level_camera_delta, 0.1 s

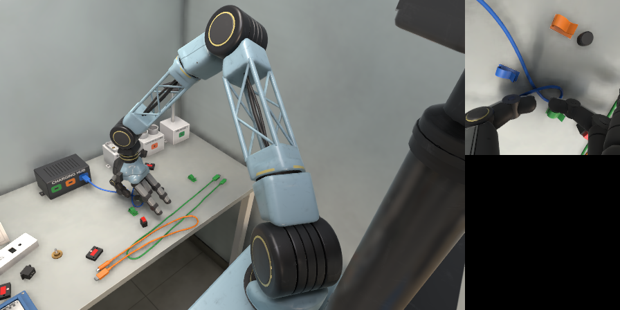R -256 853 871, 0 100 0, 94 0 -35, 18, tips 0 -22 158, 30 125 157, 0 19 160, -30 125 157. Base. Camera 879, 7 58 81, 99 -12 0

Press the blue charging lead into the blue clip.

R500512500500501500501t500500500i500500500m500500500r500500500 B500500500
